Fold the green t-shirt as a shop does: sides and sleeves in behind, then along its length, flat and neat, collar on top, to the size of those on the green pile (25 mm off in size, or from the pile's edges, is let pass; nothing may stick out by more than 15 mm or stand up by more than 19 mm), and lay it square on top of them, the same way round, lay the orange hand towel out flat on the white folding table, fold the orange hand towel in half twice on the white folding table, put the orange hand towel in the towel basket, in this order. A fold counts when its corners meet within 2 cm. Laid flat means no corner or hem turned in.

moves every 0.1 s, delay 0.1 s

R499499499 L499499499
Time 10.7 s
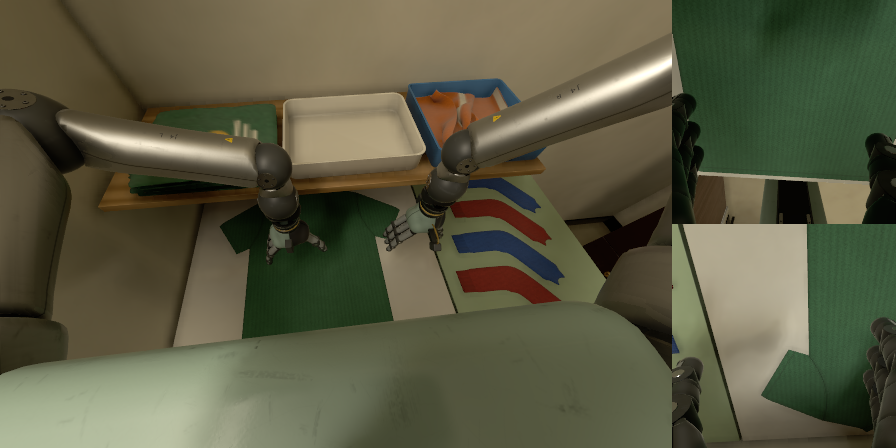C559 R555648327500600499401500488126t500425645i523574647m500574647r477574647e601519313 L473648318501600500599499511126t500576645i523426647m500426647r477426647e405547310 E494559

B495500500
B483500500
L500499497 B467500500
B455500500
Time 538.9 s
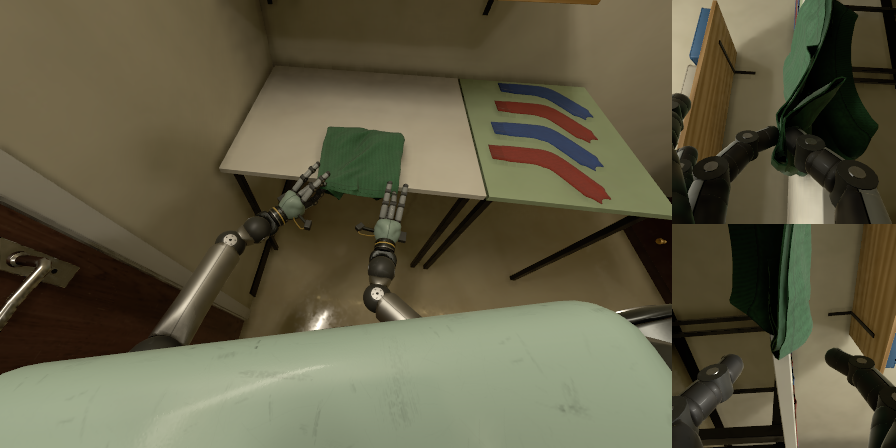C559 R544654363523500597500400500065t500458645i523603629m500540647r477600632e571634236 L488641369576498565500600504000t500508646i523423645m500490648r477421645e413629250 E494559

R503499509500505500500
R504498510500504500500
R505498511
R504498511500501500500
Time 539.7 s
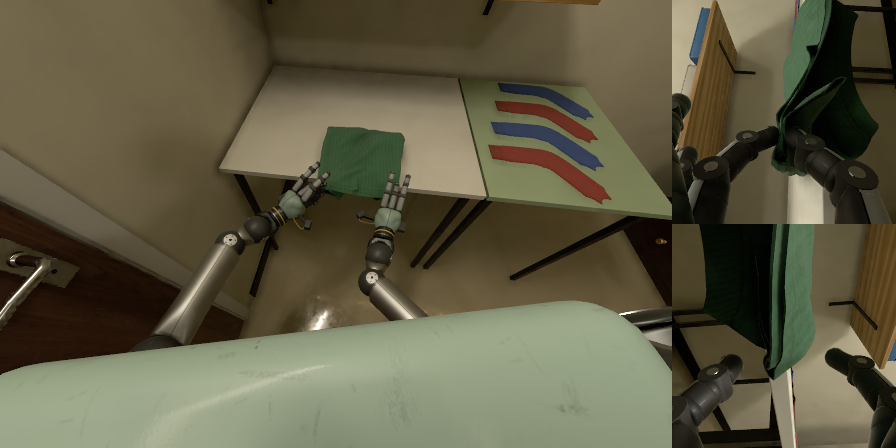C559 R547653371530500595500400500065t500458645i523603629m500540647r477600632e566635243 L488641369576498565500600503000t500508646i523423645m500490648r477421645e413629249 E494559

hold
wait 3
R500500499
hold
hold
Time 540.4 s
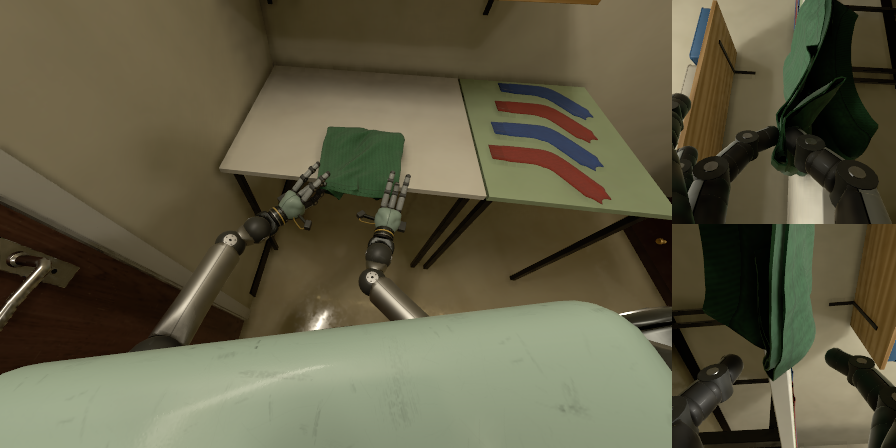C559 R547653371530500595500400500065t500458645i523603629m500540647r477600632e566635243 L488641369576498565500600504000t500508646i523423645m500490648r477421645e413629250 E494559

R500499499
Rt500503500m500497500r500503497
R500498499499501500500t500505500m500495500
R501496499m500495500
R501495500t500505500m500495500r500503497
R501496500t500505500m500495500
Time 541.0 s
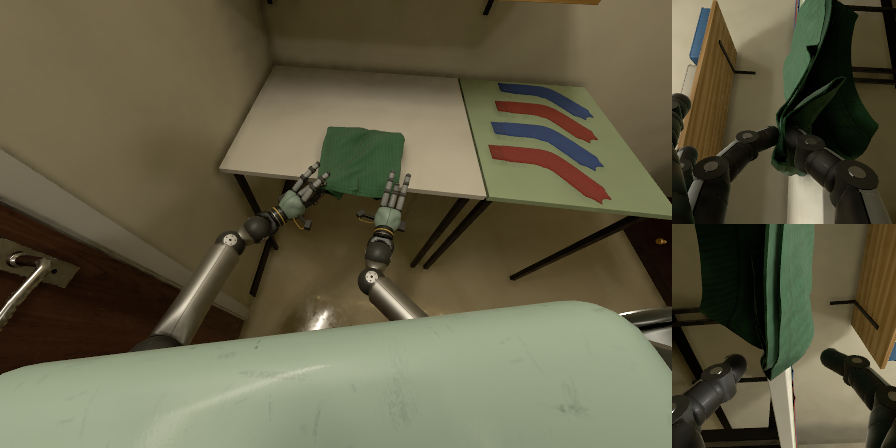C559 R548652371531501595500400501056t500462645i523603629m500536647r477599632e566635243 L488641369576498565500600504000t500508646i523423645m500490648r477421645e413629250 E494559

R500496499t500505500m500495500
R500496499t500505500m500495500
R500496499t500505500m500495500e503500503
R500496499t500505500m500495500
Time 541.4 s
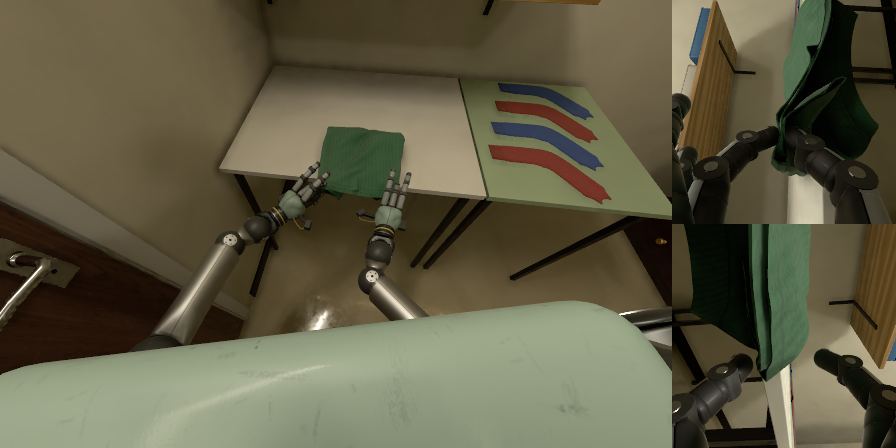C559 R547651371531501595500400501047t500466645i523603629m500531647r477599632e566635243 L488640369576498565500600504000t500508646i523423645m500490648r477421645e413629250 E494559

R500496499t500505500m500494500
R500497499t500505500m500495500
R500496499t500505500m500495500
R501496499t500505500m500495500
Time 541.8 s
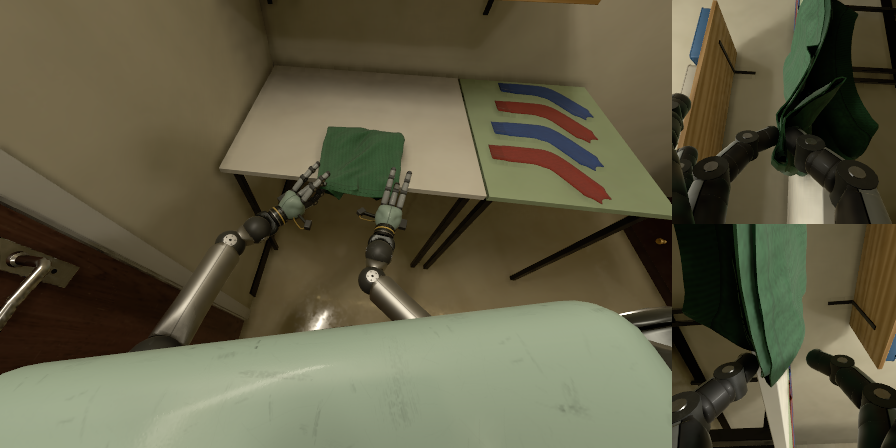C559 R547650371531501595500400501036t500472645i523603629m500525647r477599632e567635243 L488640369576498565500600504000t500508646i523423645m500490648r477421645e413629250 E494559

R501496500t500505500m500495500
R500496500t500505500m500495500
R500496499t500505500m500494500
R500496499t500505500m500494500
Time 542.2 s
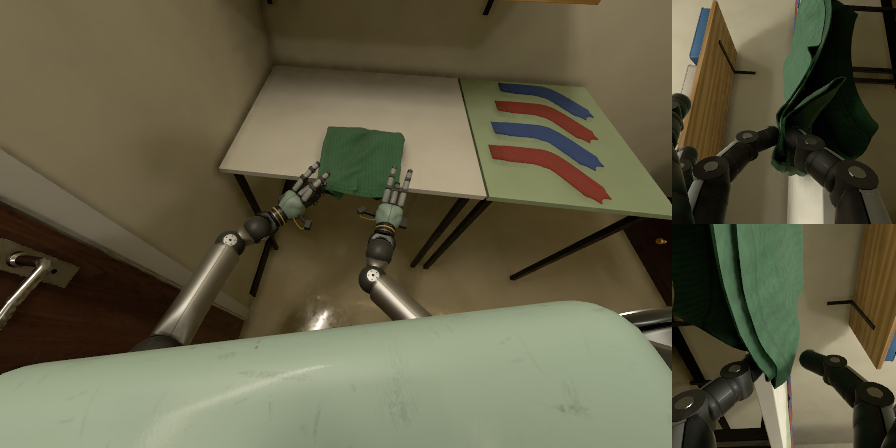C559 R547648372531501595500400501025t500477645i523603629m500519647r477599632e567635243 L488640369576498565500600504000t500508646i523423645m500490648r477421645e413629249 E494559

R500496499t500505500m500494500
R500496499t500505500m500494500
R500496499t500505500m500494500
R500496499t500505500m500494500
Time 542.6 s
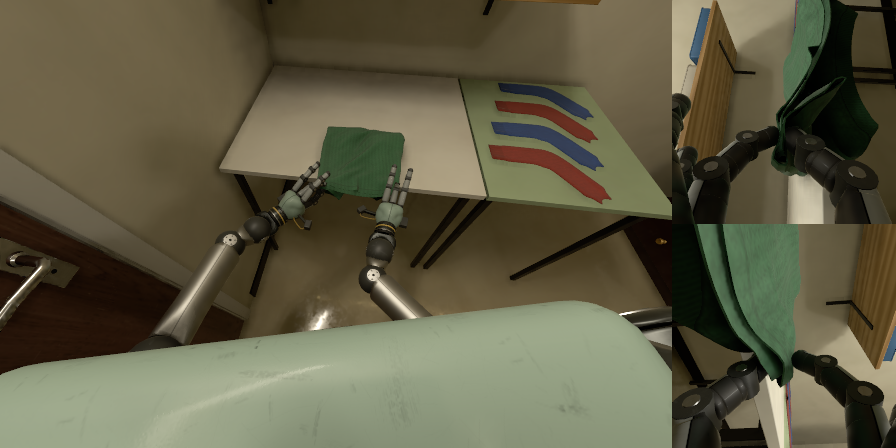C559 R547647371531501595500400501011t500483645i523603629m500512647r477599632e567635243 L488640369576498565500600504000t500508646i523423645m500490648r477421645e413629249 E494559

R500496499t500505500m500494500
R501497499t500505500m500494500
R501497500t500505500m500494500
R500496500t500506500m500493499
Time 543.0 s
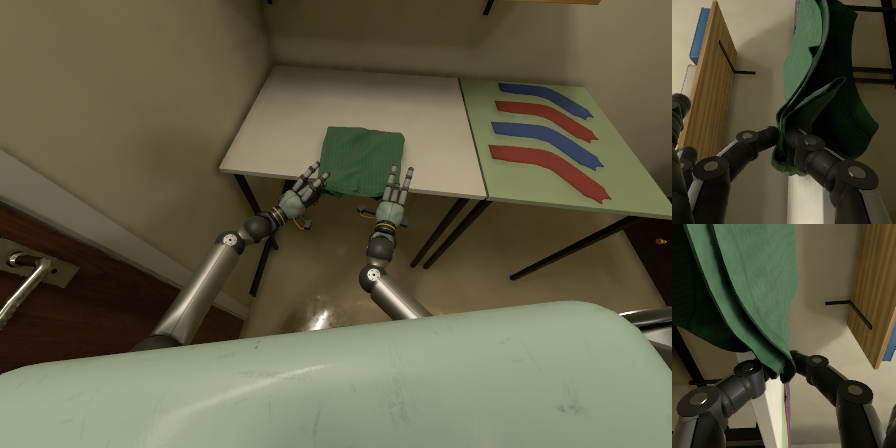C559 R548646371531501595500400501002t500487646i523603629m500507648r477599632e568635243 L488640369576498565500600504000t500508646i523423645m500490648r477421645e413629250 E494559

R500496499t500506500m500493499
R500496498t500503499m500495498
Rt500514494i500498502m500479490r500502498
Rt500526485i500494505m500462474r500499500
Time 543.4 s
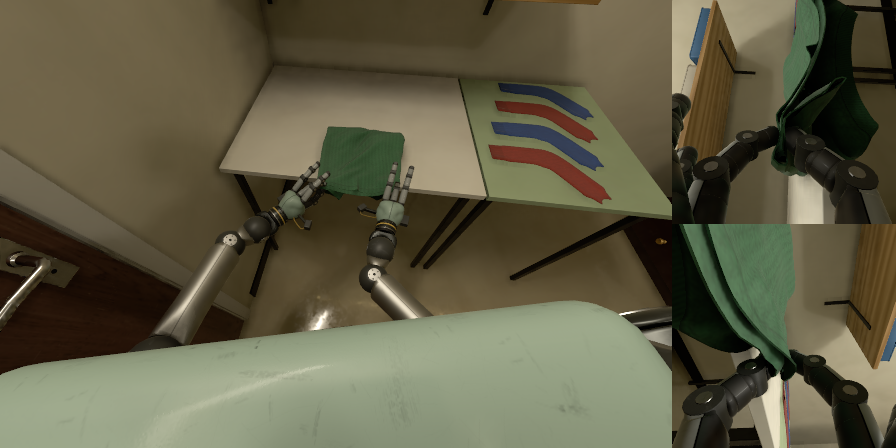C559 R547644371531501595500400501001t500487646i523603629m500506648r477599632e568635243 L488640369576498565500600504000t500508646i523423645m500490648r477421645e413629250 E494559

Rt500536476m500451457r500496503
Ri500494505r500495504
Ri500494505m500452458r500496503
Ri500494505r500497502
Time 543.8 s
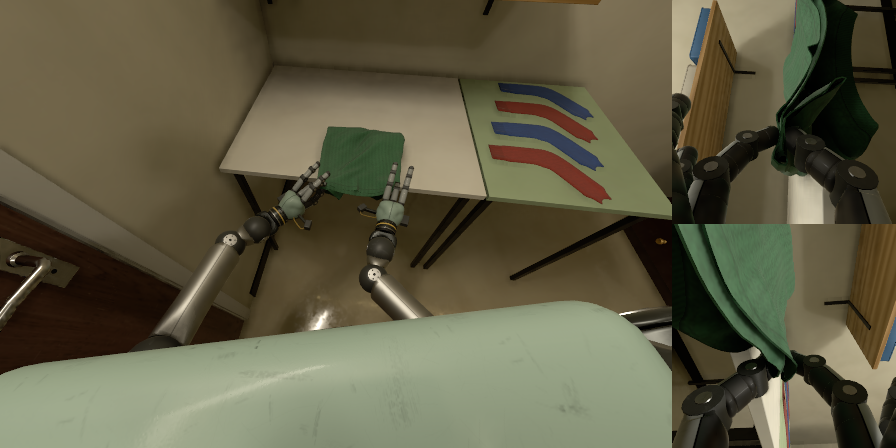C559 R547644371531501595500400501000t500488646i523597634m500505648r477592638e568635243 L488640369576498565500600504000t500508646i523423645m500490648r477421645e413629249 E494559

Ri500493505
R500497500i500493504 L500498500
R500490501i500495504r500501499 L500492501499500500500
R501483503499500501500i500494503 L499486503498500500500
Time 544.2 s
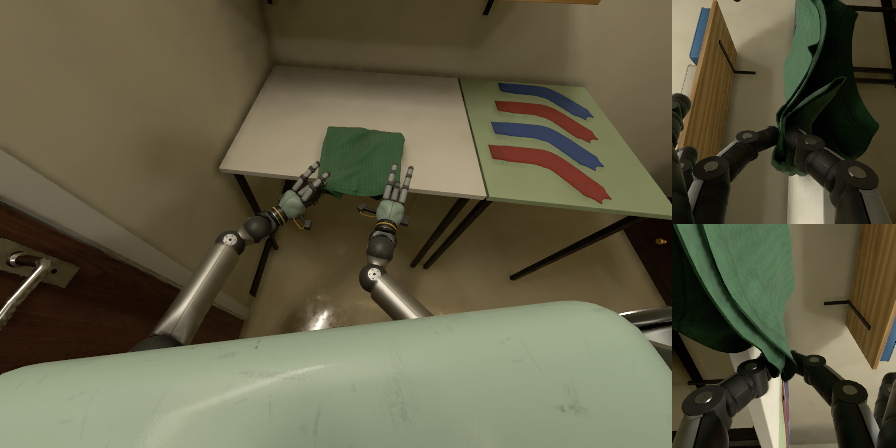C559 R547643372531501595500400501000t500488646i523588640m500506648r477587642e568635243 L488639369576498565500600503000t500508646i523423645m500490648r477421645e413629250 E494559

R501479504i500494503 L499484504497500500500
R501478505499500500500i500496502r500503498 L500483505497500500500
R501479506498500500500i500496502 L500483506498500500500
R502478507i500496502 L500482507498500500500
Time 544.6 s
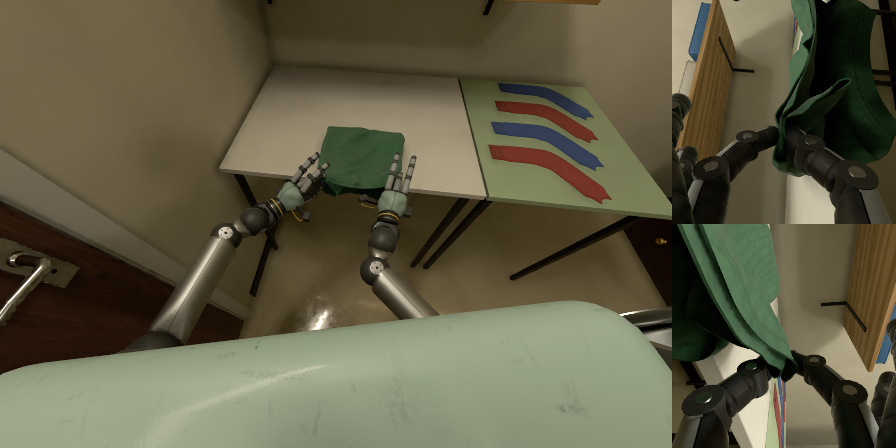C559 R548635374531503595500400503000t500488646i523583643m500506648r477585643e568635245 L488633372576500565500600499000t500508646i523423645m500490648r477421645e412628251 E494559

R502477508499500500500 L500481508497500501500
R502477508498499500500i500497501 L500480508497500501500
R502477509498499501500i500498501e501499514 L500479509497500500500
R502477510499500501500e499499517 L501478511497500500500
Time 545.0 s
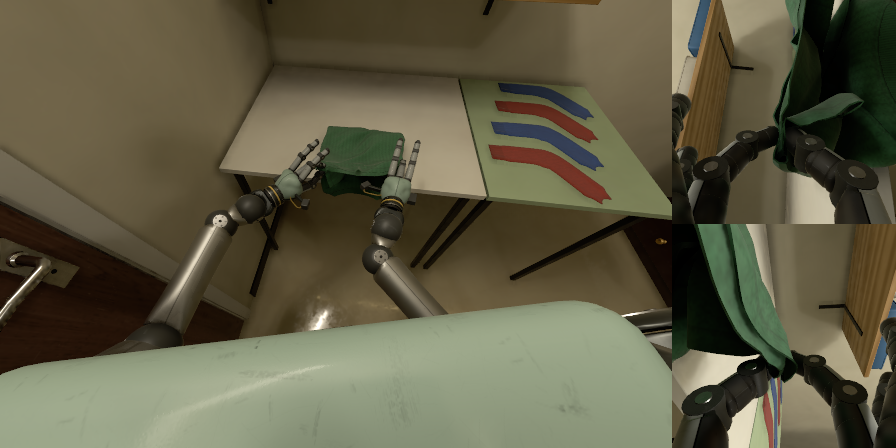C559 R548626377530505595501400505000t500488646i523579645m500505648r477586642e568635248 L488626375576504565500600495000t500508646i523423645m500490647r477421645e411627255 E494559

R502477512499500500500 L502477512
R502477513499500500500i500499500 L502477513499500500500
R502475514499500500500 L502476515499500500500
R502476515499500500500 L502477517499500501500
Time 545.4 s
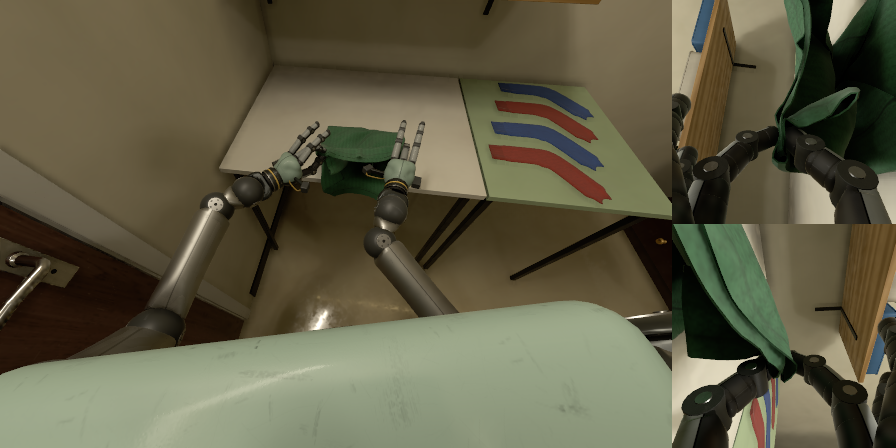C559 R549616383530507595501400507000t500488646i523578645m500505648r477586642e567635255 L489616381576505564500600492000t500508646i523423645m500490647r477421645e411625262 E494559

R502476516499500500500 L503476519499500501500
R503478516499500501500 L503478519
R503479517499500501500 L503479519499500500500
R503480517499500500500 L503480519
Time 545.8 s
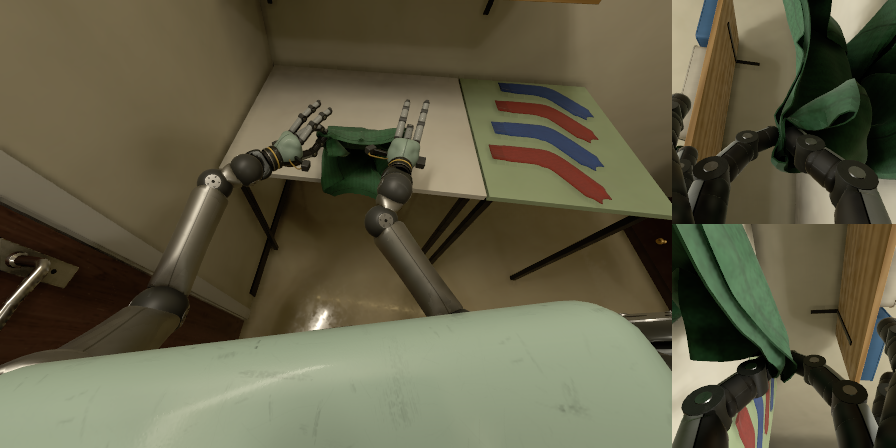C559 R550606390530509595502400509000t500488646i523577645m500505648r477586642e564633264 L490606390576507564499600491000t500508646i523423645m500490647r477421645e413620272 E494559

R503482517499500500500 L503483519499500500500
R502484517499500500500 L503484520498500500500
R502485517499500500500 L503485519
R503486516499500500500 L502486519
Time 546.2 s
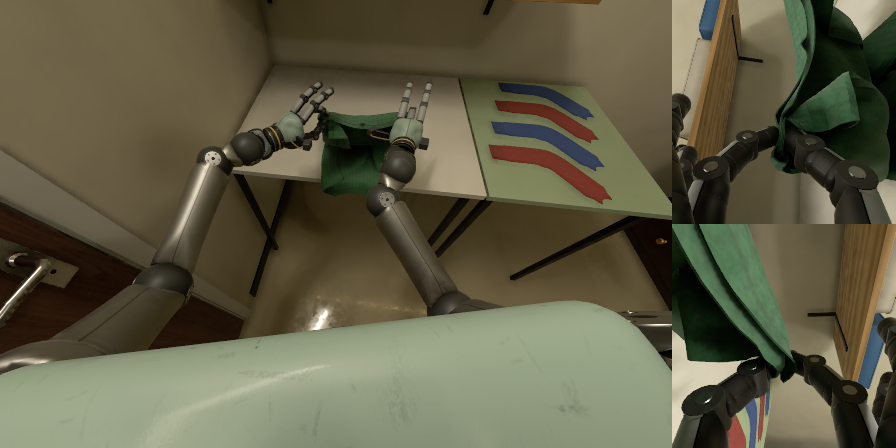C559 R551599399530511595502401511000t500488646i523577645m500505648r477586642e561630275 L491599400576508564499599488000t500508646i523423645m500490647r477421645e415613284 E494559

R503488516 L503488518499500501500
R502488516499500500500 L503488518
R502489515e501491518 L502490518499499500500
R503489515499499501500e502491517 L502490518
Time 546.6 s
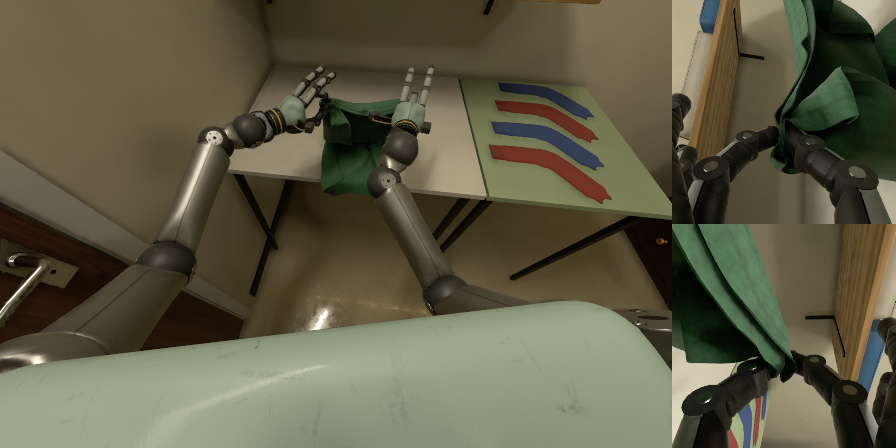C559 R552594406531512594502401512000t500488646i523577645m500505648r477586642e559627280 L492595407576509564498599487000t500508646i523423645m500490647r477421645e417608290 E494559

R503491515 L503491517499500500500
R502493513 L502492515
R501495507500500500500 L501495508
hold
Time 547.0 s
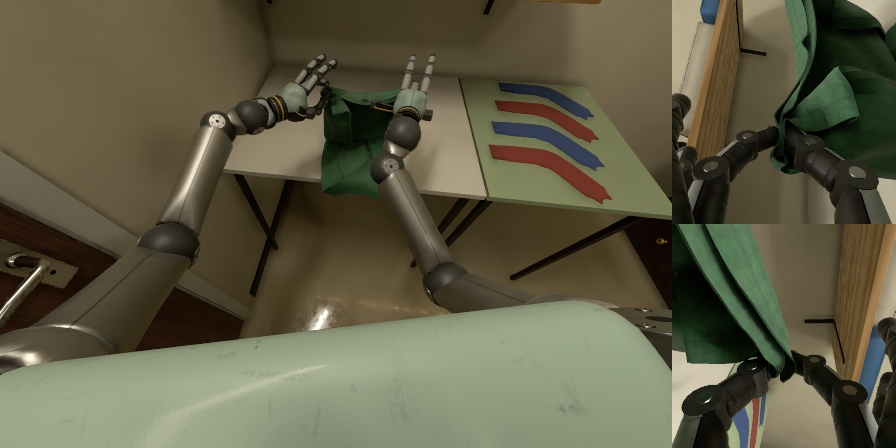C559 R553592412530513594502401513000t500488646i523577645m500505648r477586642e559624287 L493592414576510564499599486000t500508646i523423645m500490647r477421645e420601297 E494559

hold
L500499499
hold
hold
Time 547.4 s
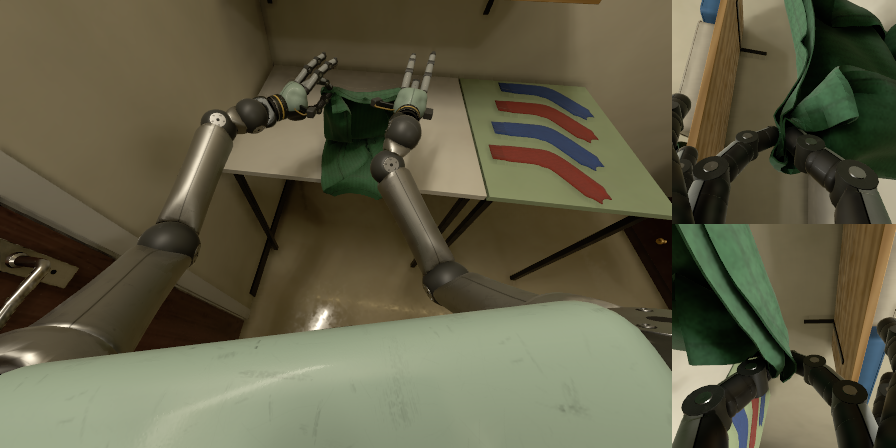C559 R553591412530513595502401513000t500488646i523577645m500505648r477586642e559624287 L493592415576510564499599486000t500508646i523423645m500490647r477421645e420601297 E494559

hold
R500499499
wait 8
B505499500
B513497500
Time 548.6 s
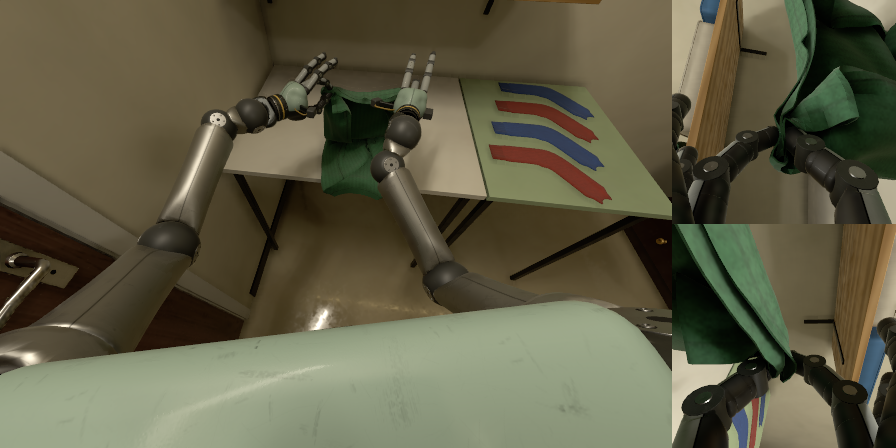C559 R553591413530513595502401513000t500488646i523577645m500505648r477586642e560624288 L493591415576510564499599486000t500508646i523423645m500490647r477421645e420601298 E494559

B524494500
B533491500
B541490500
L501499499 B547488500
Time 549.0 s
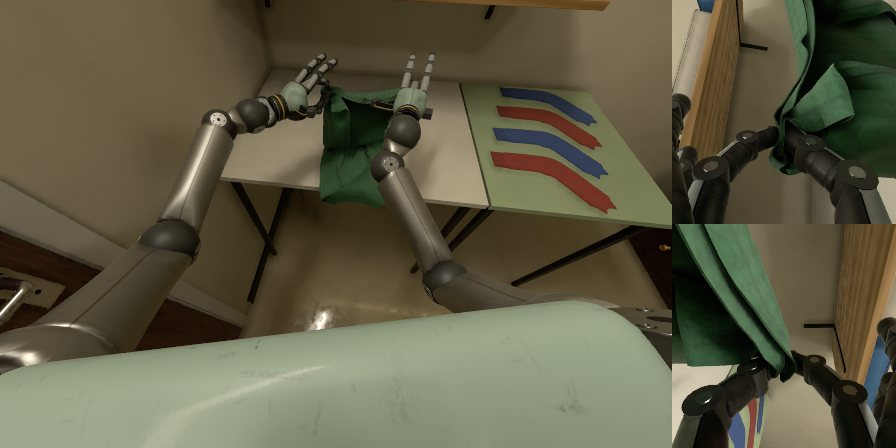C559 R553591413530513595502401513000t500488646i523577645m500505648r477586642e559624286 L493592415576510564499599486000t500508646i523423645m500490647r477421645e420601296 E494559

B550487500
B551487500
B550488500
B547488500
